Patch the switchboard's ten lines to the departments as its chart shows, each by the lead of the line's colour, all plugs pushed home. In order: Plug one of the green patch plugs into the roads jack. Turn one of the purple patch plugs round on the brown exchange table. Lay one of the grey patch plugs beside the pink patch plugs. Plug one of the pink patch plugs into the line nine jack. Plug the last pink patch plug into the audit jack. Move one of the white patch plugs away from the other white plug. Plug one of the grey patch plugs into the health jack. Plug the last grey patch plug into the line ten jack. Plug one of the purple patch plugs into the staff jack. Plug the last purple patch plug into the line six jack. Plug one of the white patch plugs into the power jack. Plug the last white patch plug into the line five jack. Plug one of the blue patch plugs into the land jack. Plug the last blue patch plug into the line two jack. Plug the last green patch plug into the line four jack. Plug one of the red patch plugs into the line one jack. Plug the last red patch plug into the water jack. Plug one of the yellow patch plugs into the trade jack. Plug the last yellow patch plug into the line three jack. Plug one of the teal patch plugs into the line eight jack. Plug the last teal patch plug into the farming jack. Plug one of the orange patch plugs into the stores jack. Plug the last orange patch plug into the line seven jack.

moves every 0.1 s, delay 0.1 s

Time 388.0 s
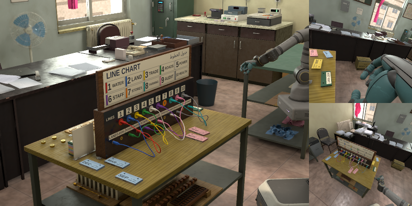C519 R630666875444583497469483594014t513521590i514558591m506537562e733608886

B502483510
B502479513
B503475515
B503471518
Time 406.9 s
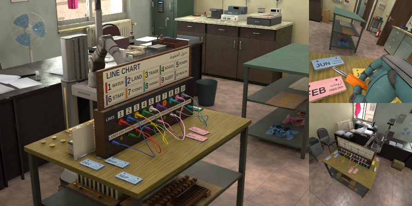C519 R476700906498588548596488527002t515529590i515549591m506538553e416625930

R501440503504511493500
R500440503504511492500
R499441504503511491500
R499441505503511490500
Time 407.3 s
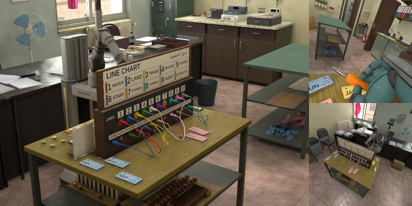C519 R477678907513585551597478513002t515529590i515549591m506538553e409616940

R499442506503512489500
R499442506503512489500
R498443506503512488500
R498443507503512488500
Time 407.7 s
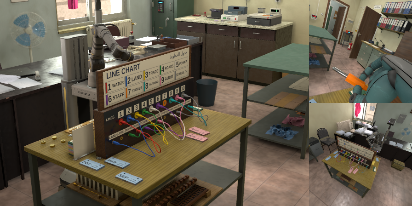C519 R477657910532581550594465498002t515529590i515549591m506538553e403611951

R498444506502512488500
R499446506502512489500
R499448506502510490500
R499452505502509491500
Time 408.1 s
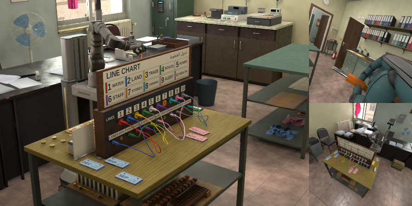C519 R477638912549574546586453483002t515529590i515549591m506538553e398608962

R498455504501508492500
R498458503500507492500
R498460503500506493500
R499461502500505493500
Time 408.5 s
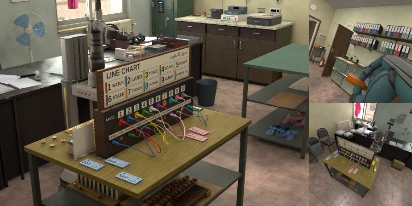C519 R477622914560568541580445475002t515529590i515549591m506538553e395607968

R499462502500505494500
R499462501500505494500
R498463500500505494500
R497464497500505494500
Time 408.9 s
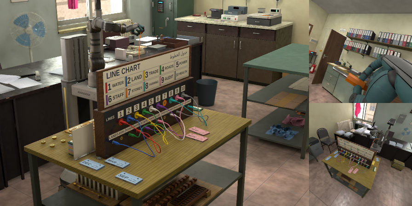C519 R476608914568564537574439471002t515529590i515549591m506538553e393608972

R496466492500504494500
R495468486499504495500
R494470481499503496500
R493471477500502497500
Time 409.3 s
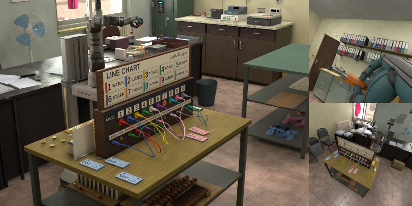C519 R475596910573560533568434468002t515529590i515549591m506538553e394607970

R492472475500502497500
R491472474500502497500
R491472474499502497500
R492472474500502497500
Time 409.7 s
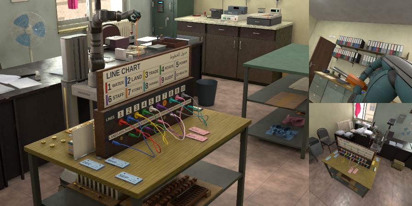C519 R472586901576557532565432467002t515529590i515549591m506538553e397608961

R492473474500502497500
R493475476500502497500
R493478479
R495483484500501498500
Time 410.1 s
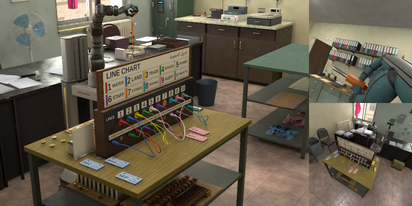C519 R469577893578555530563430465002t515529590i515549591m506538553e400610950

R497487488
R498492493
hold
hold
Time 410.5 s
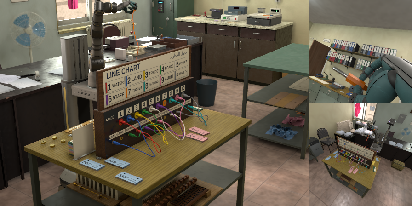C519 R468573890579554530562430465002t515529590i515549591m506538553e401613945

hold
hold
hold
hold
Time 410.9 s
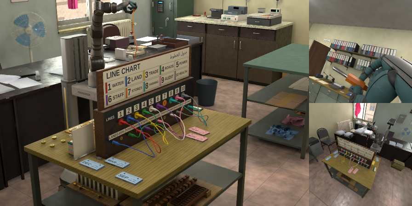C519 R468573890579554530562430465002t515529590i515549591m506538553e401612945

B500501499
Ri506476478 B498506496
B496512490
R501500501499500500500 B494519484
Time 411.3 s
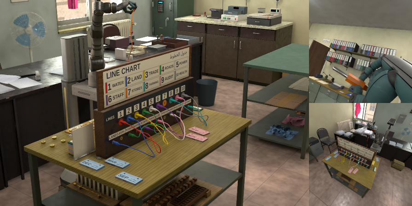C519 R468573890579554529561430464002t515529590i515549591m506538553e401612947

B493526479
B492532474
B490538469
B488544464
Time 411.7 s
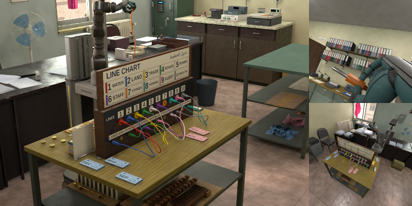C519 R466573896581554523558429460002t515529590i515549591m506538553e404612957

R501499501 B487550460
B486554456
B485559453
B484563449
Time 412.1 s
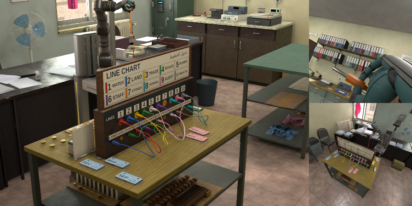C519 R465573907583554513553429453002t515529590i515549591m506538553e410613975

B484567446
B483569444
B483572442
B482573440
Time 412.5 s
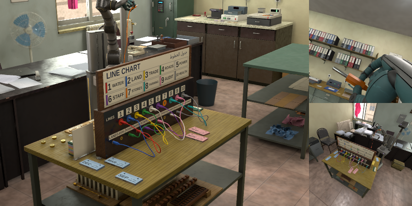C519 R465573922584554499545429446002t515529590i515549591m506538553e422613997

B482575439
B482575439
B482576440
B482574440
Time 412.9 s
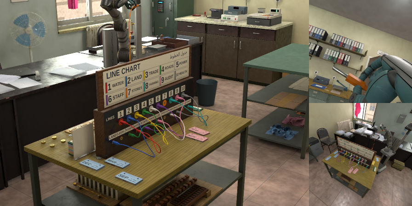C519 R468573937583554485535429439002t515529590i515549591m506538553e439613999

B483573441
B483571442
B483569445
B484565447
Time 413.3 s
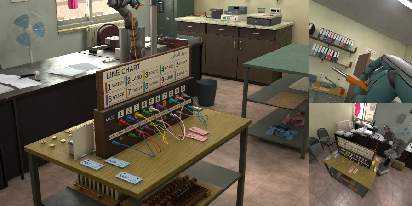C519 R473573950579554471524429434002t515529590i515549591m506538553e458613999

B485561450
B486557453
B486553457
B487548462
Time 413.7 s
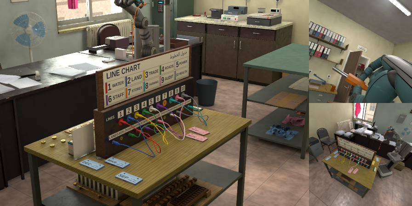C519 R479573960574554461515429431002t515529590i515549591m506538553e475613999

B489542466
B491536471
B492529475
B493523481
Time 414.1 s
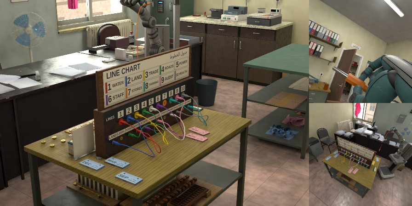C519 R484573967570554454509429430002t515529590i515549591m506538553e487612999

B495517486
B497510492
hold
B500503498
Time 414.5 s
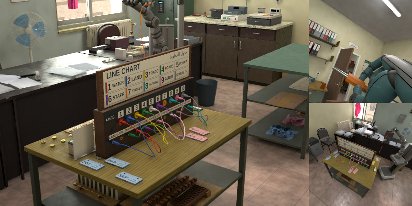C519 R485573969569554452507429430002t515529590i515549591m506538553e491612999

B500506497
B499510494
B498513492
B498517489
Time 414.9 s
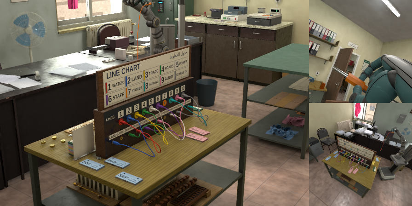C519 R486573969569554451506429430002t515529590i515549591m506538553e494613999

B498522487
B498526484
B498529482
B498532480
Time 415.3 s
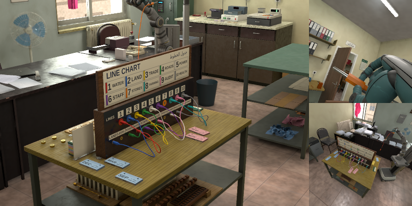C519 R491573970566554448503429429002t515529590i515549591m506538553e503613999

Rt503524483 B497536478
B497539476
B497543474
B497546472
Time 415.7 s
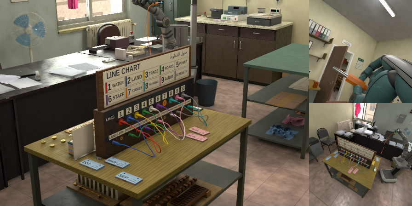C519 R499573972563554444498429429002t515529590i515549591m506538553e516613999

B496549469
B496552468
B496555466
B496558464
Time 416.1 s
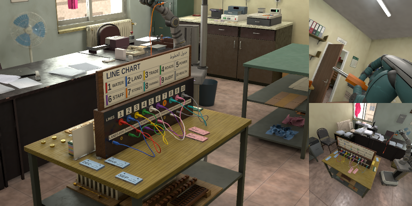C519 R510573974557554439492429430002t515529590i515549591m506538553e535613999

B496561462
B496564461
B496566460
B496568458
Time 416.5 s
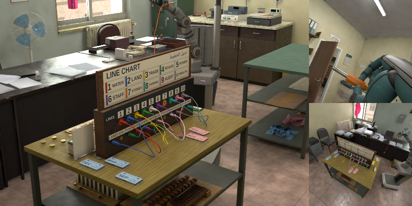C519 R523573974550554433484429431002t515529590i515549591m506538553e557613999

B496570457
B496571456
B496573455
B496575454
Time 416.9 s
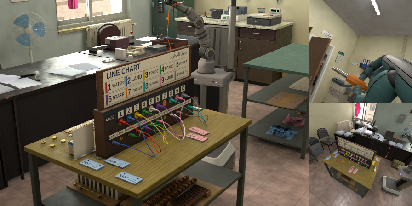C519 R537573973541554427476429434002t515529590i515549591m506538553e581613999

B495577453
B495578452
B496578451
B496579451
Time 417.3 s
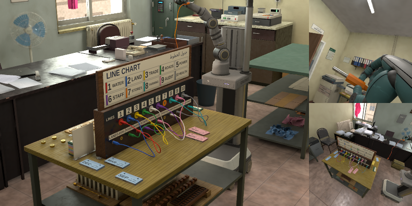C519 R553573970531554422467429438002t515529590i515549591m506538553e607613999

B496580451
B495581451
B496581450
B496581450
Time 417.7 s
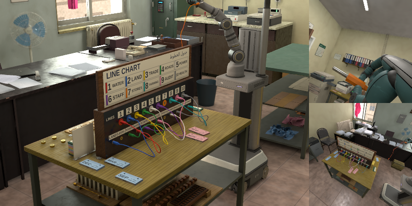C519 R569573964520554418458429443002t515529590i515549591m506538553e631613999

B496581450
B495580450
B495580451
B496579451
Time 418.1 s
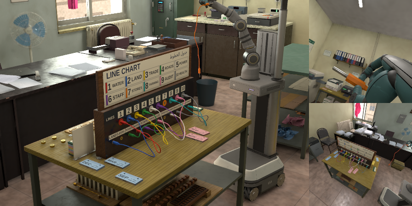C519 R584573956508554416451429450002t515529590i515549591m506538553e654613999

B496579452
B496577452
B495576453
B496575454
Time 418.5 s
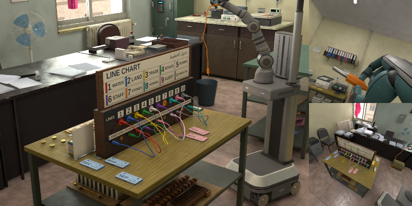C519 R597573946496554416444429457002t515529590i515549591m506538553e673613987

B496573455
B496571456
B496569457
B496568458
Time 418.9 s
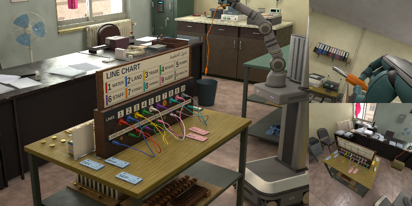C519 R607573936486554417439429464002t515529590i515549591m506538553e688613967

B496566460
B495563462
B496560463
B496557464
